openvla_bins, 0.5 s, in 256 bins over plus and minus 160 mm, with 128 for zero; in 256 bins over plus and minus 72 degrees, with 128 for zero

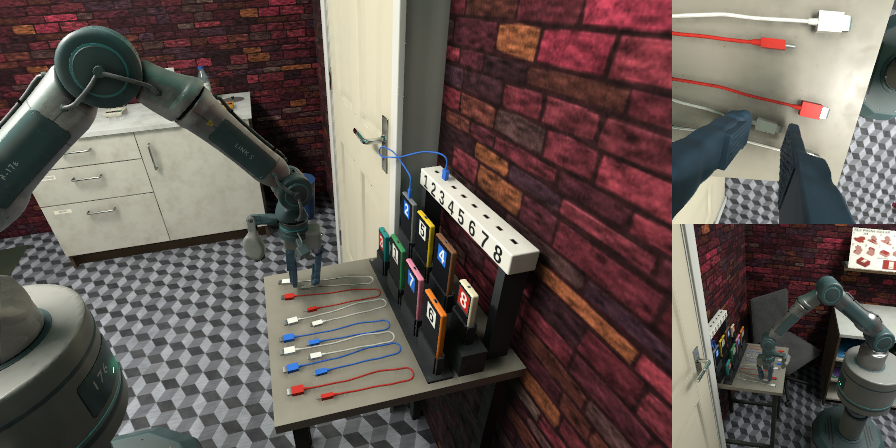R -94 135 924, 0 85 52, -100 3 -5, 33. Base. Camera 1360, -6 -85 -52

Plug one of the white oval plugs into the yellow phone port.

129 140 135 128 127 127 90 128 128 128
